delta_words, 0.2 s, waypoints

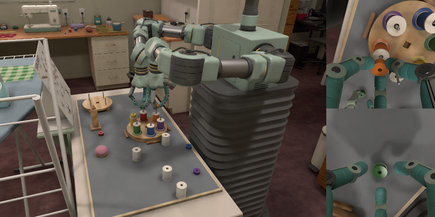R -91 594 1157, 0 100 0, 96 0 29, 43, tips 0 -29 147, 26 15 146, -25 15 146. L -19 521 993, 0 100 0, -28 0 -96, 18, tips 0 16 146, 15 -9 146, -15 -9 147. Base. Camera 638, 1 48 88, 100 -2 0

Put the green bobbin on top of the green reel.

R right 1 up 1 near 2 close 1t500500500i500500501m500500500 L near 2 close 15t500491495i487506494m513507494 B500500500
